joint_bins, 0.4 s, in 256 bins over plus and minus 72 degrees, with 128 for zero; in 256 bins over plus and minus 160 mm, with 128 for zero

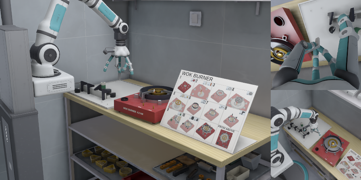R joints -7 17 113 1 51 -25, 529 62 199, -2 0 -100, 85 52 -2, 5, tips 0 -10 146, 89 -29 145, 7 9 146, -6 8 146, -90 -29 145. Torso joints 688. Base. Camera -443 -1584 626, 53 80 -28, 84 -55 -1

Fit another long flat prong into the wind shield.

141 143 105 128 136 172 0 128 128 128 128 128 128 128 129 129 128 127 128 129 128 128 128 128 128 128
